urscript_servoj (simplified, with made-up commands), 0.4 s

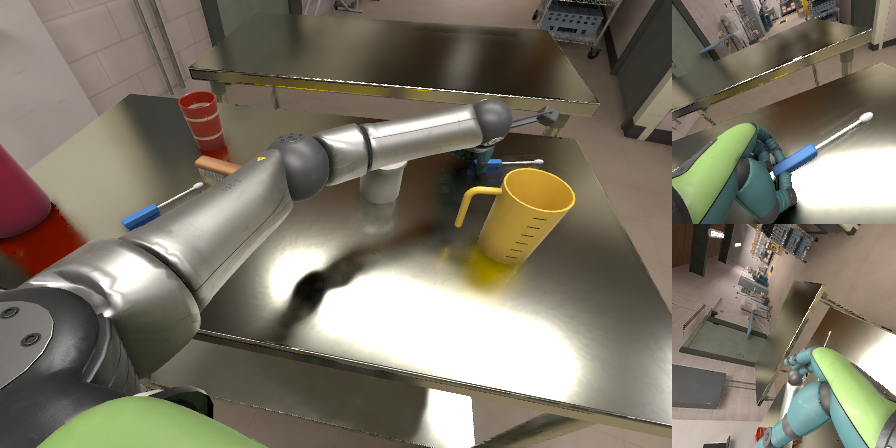R joints 53 37 -7 122 -102 72 -65, 495 -124 1370, 8 99 8, 93 -4 -37, 96, tips 15 -12 123, 21 106 124, 4 106 125, -13 107 122, -28 104 102. L joints 76 15 -75 56 38 -66 83, 787 108 989, 18 -22 -96, -85 -53 -4, 4, tips 17 -32 106, 18 -59 108, 6 -44 68, -10 -40 61, -21 -40 55. Camera 115 44 1450, 55 38 -74, 57 -82 0
right: servoj([0.9221, 0.6488, -0.1235, 2.1278, -1.7826, 1.2581, -1.1371])
right: rq_move(0)
right: set_thumb([0.015, -0.012, 0.123])
right: set_index([0.021, 0.106, 0.124])
right: set_middle([0.004, 0.106, 0.125])
right: set_ring([-0.013, 0.107, 0.122])
right: set_little([-0.028, 0.104, 0.102])
left: servoj([1.3305, 0.2657, -1.3076, 0.9718, 0.6615, -1.1533, 1.4400])
left: rq_move(244)
left: set_thumb([0.017, -0.032, 0.106])
left: set_index([0.018, -0.059, 0.108])
left: set_middle([0.006, -0.044, 0.068])
left: set_ring([-0.010, -0.040, 0.061])
left: set_little([-0.021, -0.040, 0.055])

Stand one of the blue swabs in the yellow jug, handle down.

left: servoj([1.3122, 0.4275, -1.2585, 1.0800, 0.7674, -1.0720, 1.2196])
left: rq_move(255)
left: set_thumb([0.017, -0.036, 0.104])
left: set_index([0.019, -0.052, 0.104])
left: set_middle([0.006, -0.044, 0.064])
left: set_ring([-0.010, -0.041, 0.057])
left: set_little([-0.021, -0.041, 0.053])
